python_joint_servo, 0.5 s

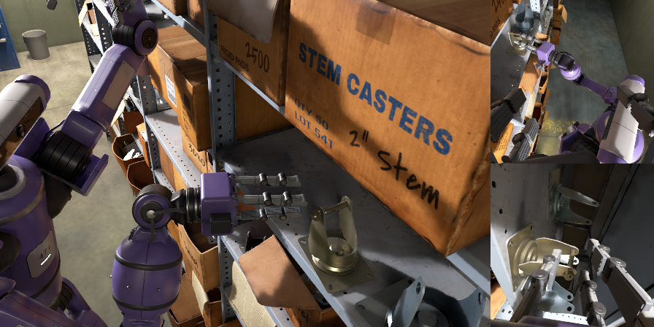R joints 71 12 -16 117 7 -82 115, 621 82 108, 92 39 -4, 3 3 100, 36. L joints 157 90 -51 89 -42 108 -129, 195 190 379, 51 -60 -61, -52 -79 34, 128. Torso joints 537. Camera 723 -506 643, -24 76 -60, 95 30 0
right.servo_j([1.243, 0.207, -0.271, 2.041, 0.115, -1.428, 2.016])
right.gripper.move(0.036)
left.servo_j([2.741, 1.578, -0.896, 1.561, -0.739, 1.879, -2.253])
left.gripper.move(0.128)
torso.move(0.537)

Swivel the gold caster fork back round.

right.servo_j([1.251, 0.219, -0.258, 1.919, 0.092, -1.291, 2.018])
left.servo_j([2.741, 1.577, -0.896, 1.562, -0.739, 1.878, -2.253])
